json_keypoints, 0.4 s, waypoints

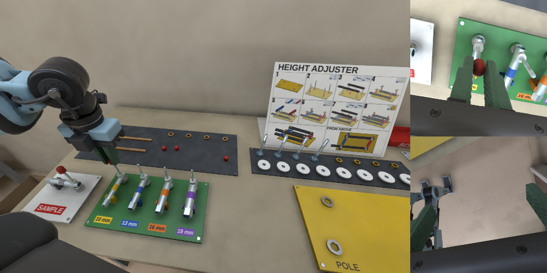R 322 -500 1098, 0 0 -100, 0 -100 0, 110. L 391 344 918, 0 0 -100, 19 -98 0, 14. Base. Head 18 43. Camera 215 26 1245, 70 23 -68, 31 -95 0
{"right": {"points": [322.2, -500.2, 1217.7, 322.5, -435.2, 1097.7, 322.2, -565.2, 1097.7]}, "left": {"points": [391.1, 344.4, 1038.5, 394.0, 327.5, 918.5, 387.5, 361.3, 918.5]}, "base": [0.0, 0.0, 0.000], "head": [0.318, 0.745]}

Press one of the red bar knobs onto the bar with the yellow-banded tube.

{"right": {"points": [322.2, -500.2, 1217.7, 322.4, -435.3, 1097.7, 322.2, -565.3, 1097.7]}, "left": {"points": [391.2, 344.7, 1024.0, 393.0, 334.6, 904.0, 389.3, 354.2, 904.0]}, "base": [-0.1, 0.1, 0.000], "head": [0.316, 0.745]}
